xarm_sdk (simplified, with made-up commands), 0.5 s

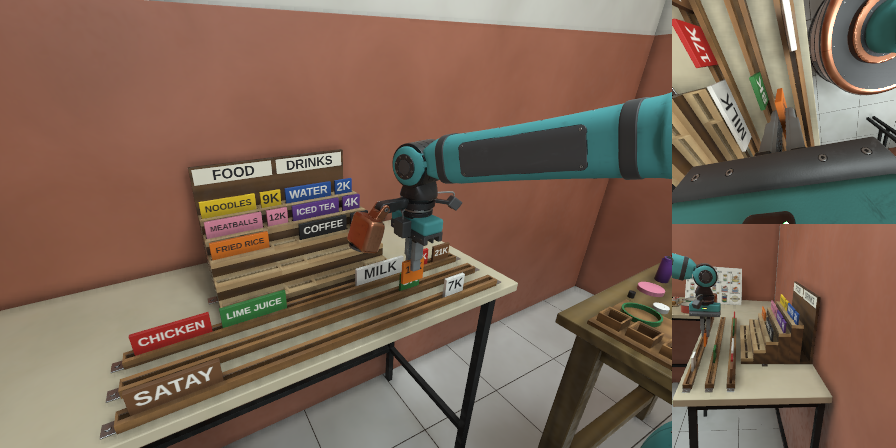R 454 193 91, 0 -1 -100, -96 -29 0, 7. Base. Camera -137 458 463, 91 -15 -40, -17 -99 -2
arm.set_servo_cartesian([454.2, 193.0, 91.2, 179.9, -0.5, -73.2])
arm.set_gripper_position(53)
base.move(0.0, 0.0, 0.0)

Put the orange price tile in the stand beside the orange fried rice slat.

arm.set_servo_cartesian([535.4, 312.2, 128.5, 179.9, -0.4, -73.1])
arm.set_gripper_position(0)
base.move(-0.2, -0.2, 0.0)
